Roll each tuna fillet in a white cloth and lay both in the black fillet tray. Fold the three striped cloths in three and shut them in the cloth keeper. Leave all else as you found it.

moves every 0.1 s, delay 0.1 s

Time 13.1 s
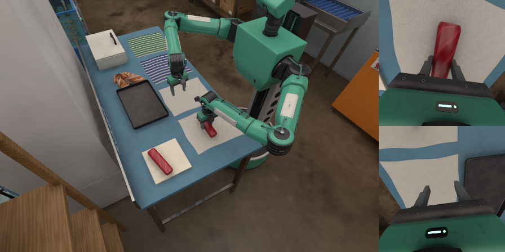C553 R484712475500600500414500450063e476653568 L524738431500600500589500546045e590672366

R500500498500503500500 L501504501
hold
hold
hold
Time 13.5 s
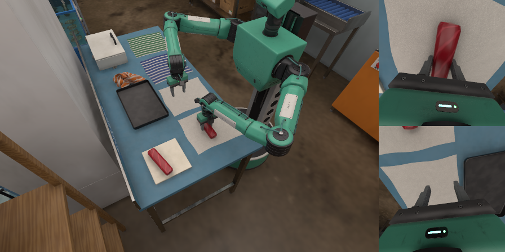C553 R484712474500600500411500454060e476653567 L525741431500600500589500546045e590674366

hold
hold
R502498501
R502498502
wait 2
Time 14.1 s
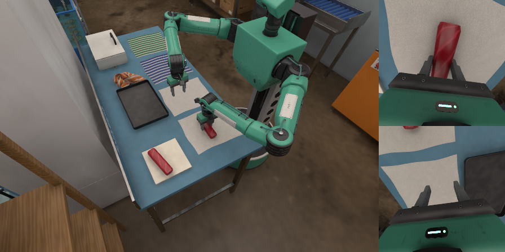C553 R484712474500600500411500454060e476653567 L525741431500600500589500546045e590674366

hold
R501499500
R501499499 L501500501500500500517
R501500498
R502501497 L501498500
R502502497 L501495500
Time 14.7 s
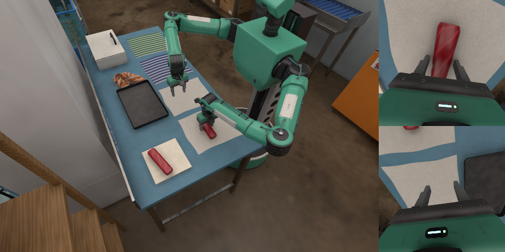C553 R484712474500600500411500454060e476653567 L525741431500600500589500546062e590674366

R502502496 L501491500
R502502495 L501486501
R502502495 L501482501
R502502494 L501480500
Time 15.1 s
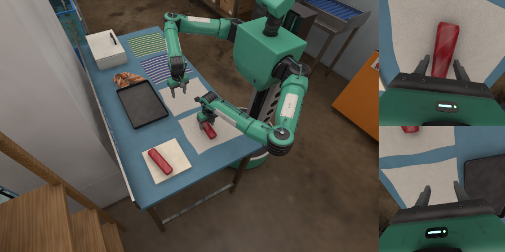C553 R485713472500600500411500454060e476653565 L525737431500600500589500546062e590672366

R503503494500500501497 L500480499
R504504492 L500485499
R504504490 L500489499500500500497
R505505487 L499494496500500500496
